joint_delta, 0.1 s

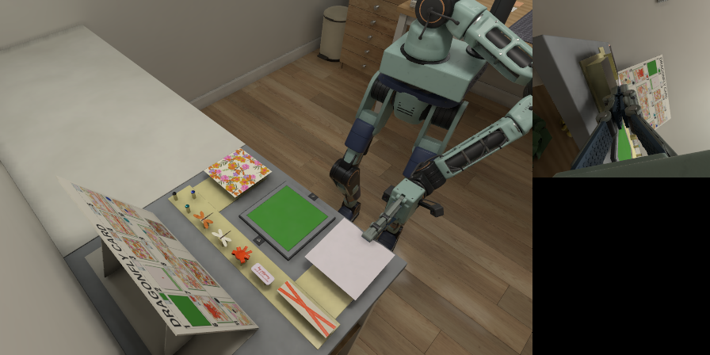R joints -83 103 -48 104 73 -44 -55, 623 177 45, 99 -10 0, 0 0 100, 0. Torso joints 388. Base. Camera 1154 301 778, -52 -44 -74, -65 76 0

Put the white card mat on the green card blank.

R506487489554430491574500 B500500500
